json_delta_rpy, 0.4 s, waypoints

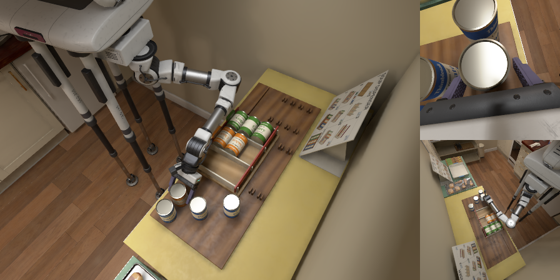R 557 -377 65, -12 -63 -76, -98 19 0, 85. Base. Camera 905 -682 1093, -28 48 -83, 91 42 -6

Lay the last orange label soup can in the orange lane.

{"arm": {"position": {"x": 0.8, "y": -0.1, "z": -2.1}, "rotation": {"roll": 0.1, "pitch": 0.1, "yaw": 0.0}, "grip": 0.50}}
